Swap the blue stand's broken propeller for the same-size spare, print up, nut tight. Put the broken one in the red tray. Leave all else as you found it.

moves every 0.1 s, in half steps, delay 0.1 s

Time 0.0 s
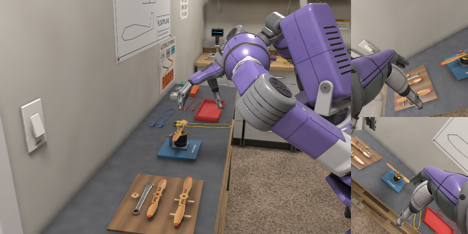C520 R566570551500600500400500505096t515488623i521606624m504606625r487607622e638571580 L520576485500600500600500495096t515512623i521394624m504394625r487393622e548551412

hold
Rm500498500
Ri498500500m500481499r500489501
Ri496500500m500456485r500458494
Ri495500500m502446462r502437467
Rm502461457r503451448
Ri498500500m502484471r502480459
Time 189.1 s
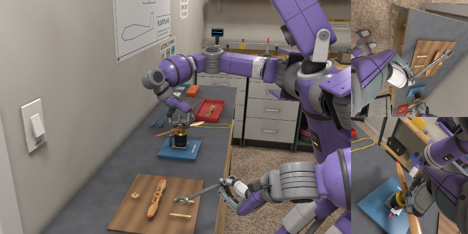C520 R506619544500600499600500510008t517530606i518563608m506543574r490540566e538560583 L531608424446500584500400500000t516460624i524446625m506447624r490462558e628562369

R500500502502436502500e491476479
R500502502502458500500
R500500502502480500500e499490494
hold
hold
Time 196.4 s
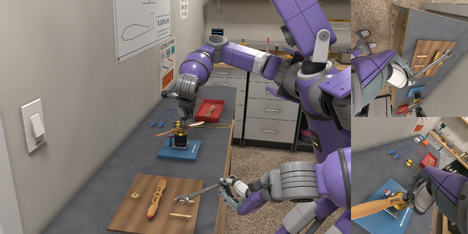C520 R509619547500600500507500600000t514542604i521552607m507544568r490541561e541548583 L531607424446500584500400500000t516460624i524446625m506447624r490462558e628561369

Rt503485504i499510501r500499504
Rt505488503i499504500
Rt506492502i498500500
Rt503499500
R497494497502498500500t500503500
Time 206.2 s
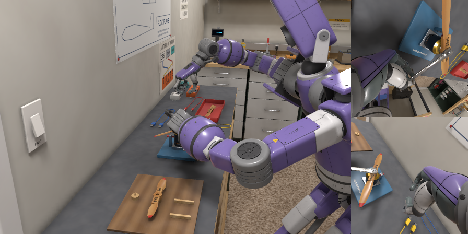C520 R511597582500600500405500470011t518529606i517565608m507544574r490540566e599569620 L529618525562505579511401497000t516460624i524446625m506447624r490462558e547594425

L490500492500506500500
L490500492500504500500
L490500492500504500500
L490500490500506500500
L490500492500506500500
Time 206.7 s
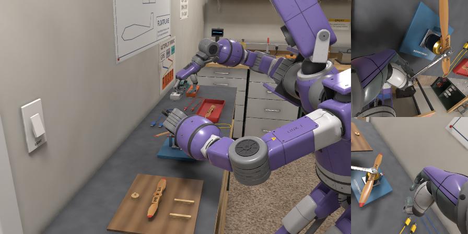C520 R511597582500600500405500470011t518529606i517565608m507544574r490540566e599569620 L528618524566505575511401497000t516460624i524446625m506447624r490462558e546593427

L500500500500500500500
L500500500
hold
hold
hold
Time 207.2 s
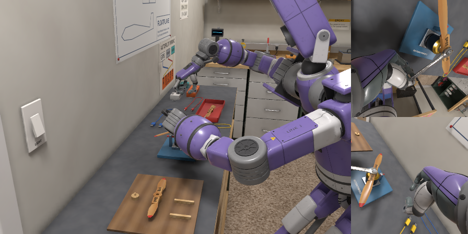C520 R511597582500600500405500470011t518529606i517565608m507544574r490540566e599569620 L528618524566505575511401497000t516460624i524446625m506447624r490462558e546593427

hold
Rt500499500i500501500 L498502498
L500502500
L502502502500498500500
L502500502500496500500
L502500502500496500500
L504500501500496500500
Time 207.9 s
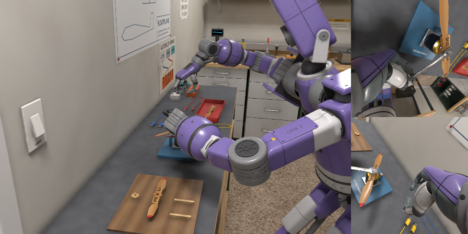C520 R511597582500600500405500470012t517528606i517566608m507544574r490540566e599569620 L529618524565505576511401497000t516460624i524446625m506447624r490462558e547593427

L508500500500496500500
L512498497
L519496494
L524490489
L529470481498496500500
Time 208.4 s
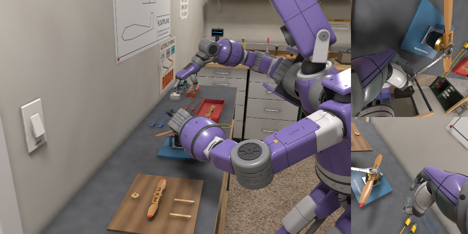C520 R511597582500600500405500470012t517528606i517566608m507544574r490540566e599569620 L532618524563505577511401497000t516460624i524446625m506447624r490462558e548594424

R499500496500498500500 L529452475496490501500
R495496479500488500500 L515460466494478501500
R488490455500476500500 L497480460492466500500
R478486429500462500500 L489490457493460497500
R472482410500452500500 L487492458497458495500
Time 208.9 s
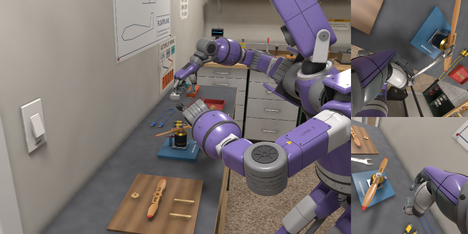C520 R509596575500600500409500458012t517528606i517566608m507544574r490540566e596567620 L535610516546510588511401505000t516460624i524446625m506448624r490462558e552589411

R468480399500444500500 L487492458501458494500
R466478391500440500500 L487494458505456493500
R467478386500438500500e405452457 L481494461507456494500
R469478386498438500500e402454445 L474494465505456495500
R471482387498438500500e404462437 L463496469502458498500
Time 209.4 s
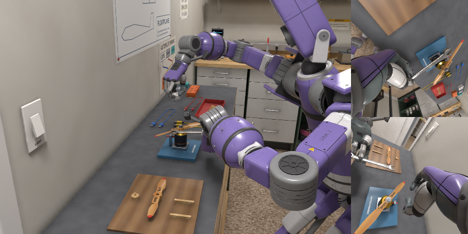C520 R501590547501600501444501417012t517528606i517566608m507544574r490540566e573555613 L529608505508506599503400506000t516460624i524446625m506448624r490462558e562588396

R475490387500438502500e406470426 L453498473496456501500
R483498383500436502500 L446500477495454505500e502482491
R489506384502436502500 L443500482493456508500
R493510383502434502500 L443498484498458509500
R497516382502434500500 L448502487500460508500
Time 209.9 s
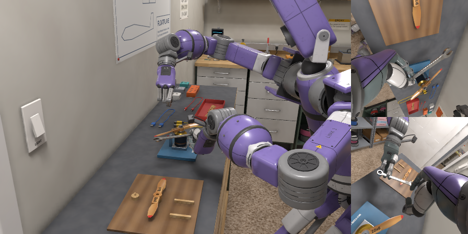C520 R495589516500600502500502400012t517528606i517566608m507544574r490540566e548548593 L513608499468508594504401510000t516460624i524446625m506448624r490462558e565584392

R498516388502438500500e435508381 L461502488501468506500
R500518396502442502500e447504378 L474500493503478505500
R500530426500458502500 L489502496
R499540457500476500500 L496500499500496502500
R497542486500490500500
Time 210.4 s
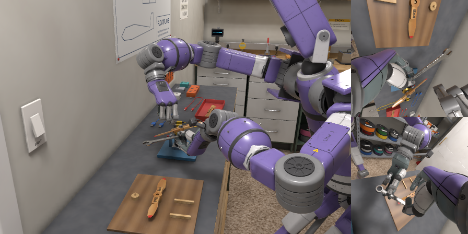C520 R494595491499600503547503412012t517528606i517566608m507544574r490540566e531551563 L505608496449504586506401509000t516460624i524446625m506448624r490462558e564587393

R500536498
R500522500 L502500502
hold
hold
hold
R499510504
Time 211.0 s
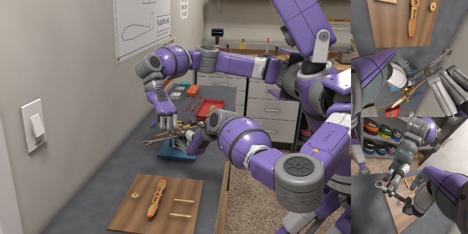C520 R494601490499600503549503413012t517528606i517566608m507544574r490540566e530555561 L505608497449505586506401509000t516460624i524446625m506448624r490462558e564587393

R497522505
R497528505500502502500
R497528505
R499526504
R499524504e501506504
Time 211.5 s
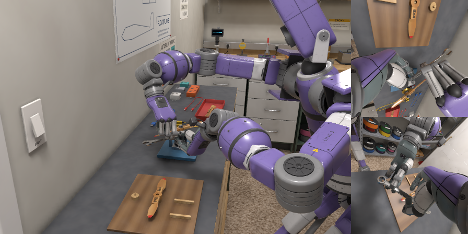C520 R493607491498600503548504413012t517528606i517566608m507544574r490540566e530558562 L505608497449505586506401509000t516460624i524446625m506448624r490462558e564587394

hold
R500506500
hold
R500500500
Rt500503500i500497500
Rt500505500i500495500
Ri501495500
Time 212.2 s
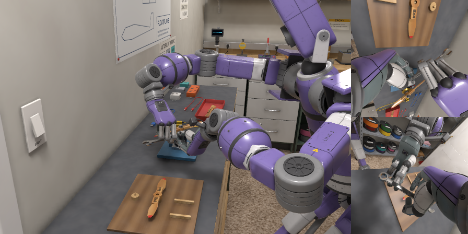C520 R493610492498600503548504413011t517528606i517565608m507544574r490540566e530558562 L505608497449505586506401509000t516460624i524446625m506448624r490462558e564587394

Ri501495500
Ri501495500
Rt500501500i500495500
Ri500499500
Rt500501499i500498498r500500499
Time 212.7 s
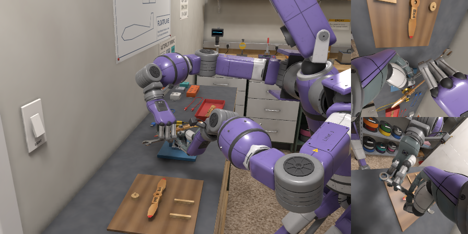C520 R493610492498600503548504413003t517533607i518558609m507544574r490540566e530558562 L505608497449505586506401509000t516460624i524446625m506448624r490462558e564587394

Rt501503498i501496497m500500497r500500497
hold
Rt500504498i501495498m500500497r500500497
Rt500503499m500500497r500500497
Rm500500497r500500497
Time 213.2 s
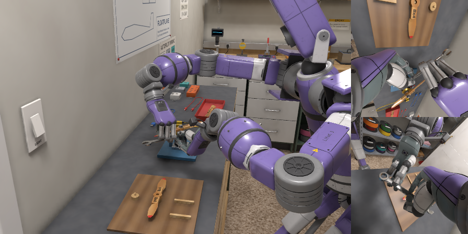C520 R493610492498600503548504413002t518534606i519557607m507544571r490540563e530558562 L505608497449505586506401509000t516460624i524446625m506448624r490462558e564587394

Rm500500497r500500497
Rm500500497r500501498
Lt501481492i498510496m500508496
Lt500493498i499503499m500503499
Rr500501499 Lt500501500i500499500m500499500
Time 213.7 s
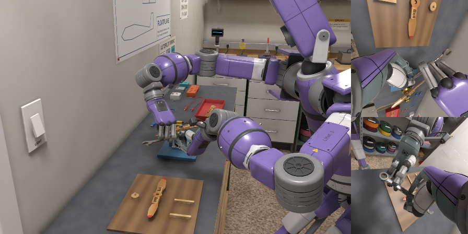C520 R493610492498600503548504413002t518534606i519557608m507544566r490541559e530558562 L505608497449505586506401509000t517461624i524446625m506448624r490462558e564587394

Lt500501500i500499500
Lt500501500i500498500m500498500
Lt500502500i500498500m500498500
Lt499505500i500495500m500494500r500500501
Lt499511500i500490500m500488501r500499504
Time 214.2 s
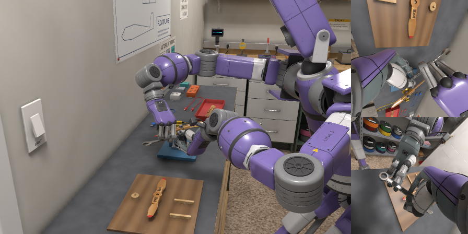C520 R493610492498600503549504413002t518534606i519557608m507544566r490542558e530558562 L505608497449505586506401509004t517463625i524443626m506445625r490462558e564587394

Lt499511500i499489500m500487501r500499505
Lt499508500r500499505
Lr500499504
hold
hold
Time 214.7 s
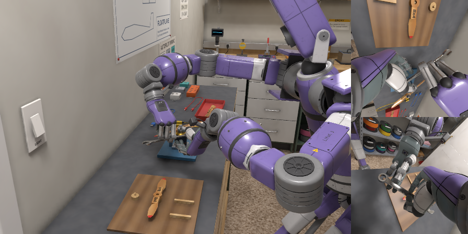C520 R493610492498600503549504413002t518534607i519557608m507544566r490542558e530558562 L505608497449505586506401509030t515475625i524431626m506431625r490461565e564587393

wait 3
L502500498
L508500488
Ri500497499 L515498474
L520498459
L525500445502500498500
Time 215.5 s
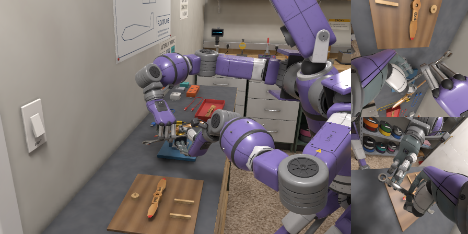C520 R493610492498600503548504413002t518534607i519557608m507544566r490542558e530558562 L506608494449505586507401509030t515476625i524431626m506431625r490460566e566587391

L532502421e573470439
L536500404503498497500
Rt500504498i501496499 L539498389505498497500
L541500385505500497500
L541500385504500499500
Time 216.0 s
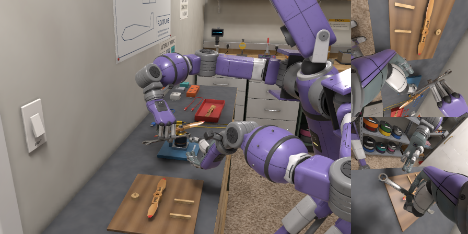C520 R493610492498600503549504413002t518534607i518557608m507544566r490542558e530558562 L515608472448504585504400507030t515476625i524431626m506431625r490460566e587580376

R500500498500504500500 L541500385503498497500
R496500491498518500500 L542500382505498497500
R490502482498534502500 L541500387505500497500
R486504474497550503500t500505497i500496498 L538500393504500499500
R483504467494562501500t500506497i500495498m500501499r500501499e506484517 L533500405504500499500
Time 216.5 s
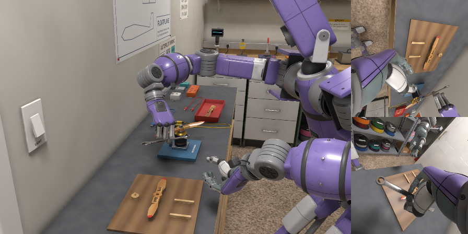C520 R492610490498600503537503407002t517534607i519556608m507544566r490542558e530558564 L525608441446502584501400503030t515476625i524431626m506431625r490460566e617568368

R482506465494566501500e506470511 L526500429504500499500
R480504463494568501500m500501498r500501498 L518500451
R480504463494568501500 L509500474
R482506463494566501500 L503500493
R482506463494568501500e505432458
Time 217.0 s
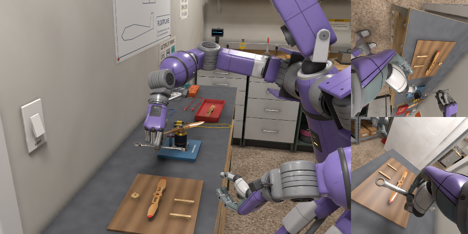C520 R487612480498600500479500402002t517534607i518556608m507545564r490543556e532551565 L531607424446500584501400500030t515476625i524431626m506431625r490460566e628561369

R482504463494568501500e509420439
R482502465494566501500e508438435
R482504463494566501500e500476443
R482506465494566499500e493506448
R480504463494568499500e490520445
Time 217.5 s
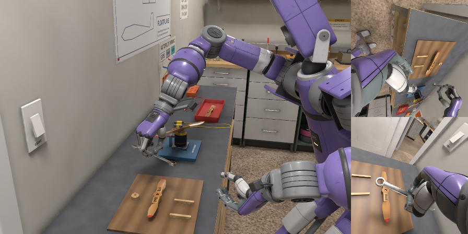C520 R483614471497600497426496432002t517534607i518556608m507545563r490543556e532538551 L531607424446500584501400500030t515476625i524431626m506431625r490460566e628561369

R479506462496570499500e487536439
R479502462496570501500e488544433
R480506463496568499500e496536423
R482508463493568497500e505524411
R481504461493568497500e510530406 Le500498500
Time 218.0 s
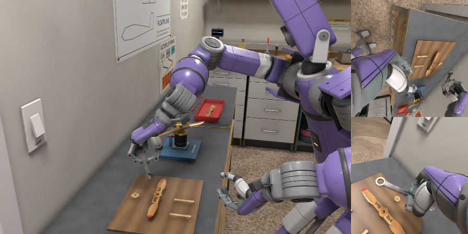C520 R477615461496600494401495488002t517534607i518556608m507545563r490543556e530546535 L531608424446500584500400500030t515476625i524431626m506431625r490460566e628561369

R482510465495564497500e512556412
R485528468495558497500e515576417
R489548476498546498500e521578426
R495558485500528498500e520568449
R497554495500512500500e511556475
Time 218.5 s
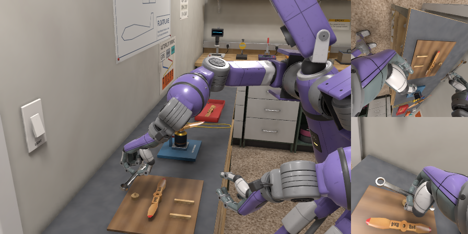C520 R473621452495599491409499542002t517534607i518556608m507545563r490543556e533561513 L531608424446500584500400500030t515476625i524431626m506431625r490460566e628561369

R498552500e505550493
R500552500e505546497
R500546498e507542496
R500540500e507538494
R500526500 Le500510498
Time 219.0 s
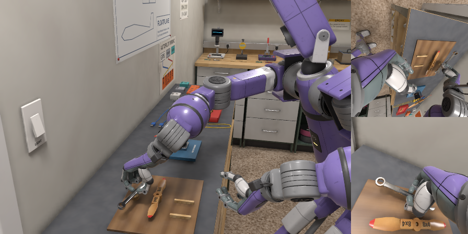C520 R472635451495599491411500546002t517534607i518556608m507545563r490543556e535574509 L531607424446500584501400500030t515476625i524431626m506431625r490460566e628561369

hold
Rt502506496i501496498m500500499
hold
hold
R500500500500502500500
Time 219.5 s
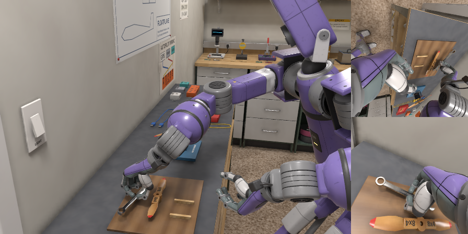C520 R472638451495599491411499546002t517534607i519556608m507545563r490543556e536577508 L531607424446500584500400500030t515476625i524431626m506431625r490460566e629562369

R502502500500504500500
R502504500500504500500e503512497
R502504500500504500500e503514497
R502502500500504500500e505510495
R502500498500504500500e505504493
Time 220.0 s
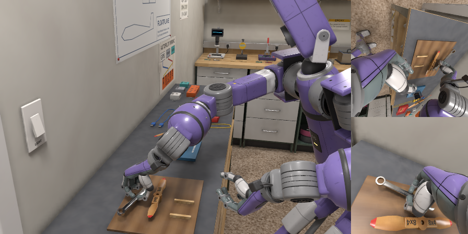C520 R472639451495599491413500549002t517534607i519556608m507545563r490543556e537579507 L531608424446500584500400500030t515476625i524431626m506431625r490460566e629562369

R502504498500504500500e505502493
Re503502493
R500500500500504500500
R500504500500504500500
R502506500
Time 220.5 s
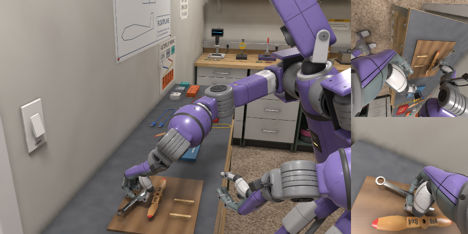C520 R473639451494599491414500552002t517534607i519556608m507545563r490543556e538580506 L531607424446500584501400500030t515476625i524431626m506431625r490460566e629562369

R502506500500502500500
R500506500
R500508498
R500510500
R500510500
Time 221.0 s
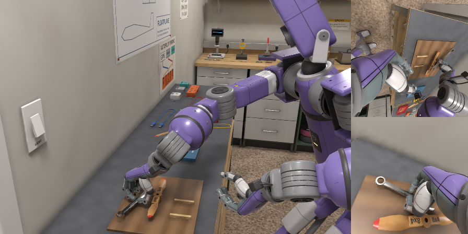C520 R473641451494599491415500553002t517534607i519556608m507545563r490543556e539581504 L531607424446500584500400500030t515476625i524431626m506431625r490460566e629562369

R500510502
R500510500
R500508500
R500510500
R500512500
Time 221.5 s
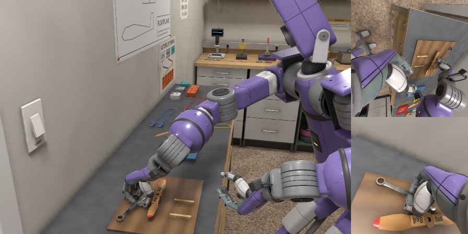C520 R473643451494599491415500553002t518534606i519557609m507545563r490543556e540582503 L531607424446500584501400500030t515476625i524431626m506431625r490460566e629562369

R500498500
R500498500
hold
hold
hold
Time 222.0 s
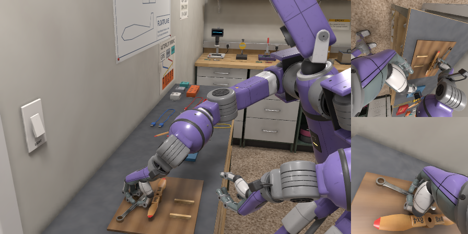C520 R473643451494599491415500553002t518534606i519557609m507545562r490543556e540582503 L531607424446500584500400500030t515476625i524431626m506431625r490460566e629562369

hold
Rt501503499i500497499
Rt500501500i500499500
Rt500499500i500501500
Rt500498500i500502500
Rt500497500i500503500
Rt500497500i500503500
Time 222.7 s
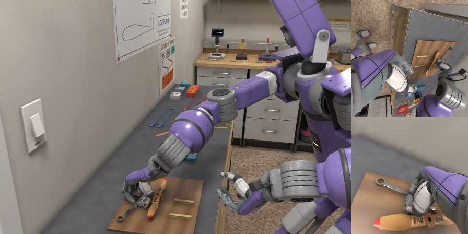C520 R473643451494599491415500553004t517533606i518559609m507545562r490543556e540582503 L531607424446500584500400500030t515476625i524431626m506431625r490460566e629562369

Rt500497500i499506499m500499503r500499503
Rt500499500i499504499m500499505r500498506
Rm499499510r500497507
Rm499500510r500499505
Rm500500508r500500504
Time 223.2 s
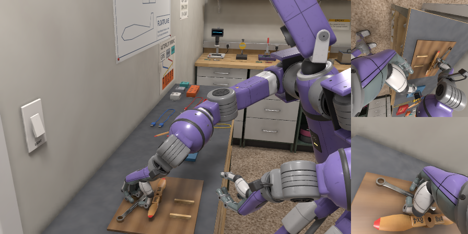C520 R473643451494599491415500553009t517530606i517564608m506543571r490540562e540582503 L531607424446500584500400500030t515476625i524431626m506431625r490460566e629562369

Rm500500502
R500496500r500500502
R500486500
R500474500
R500462500
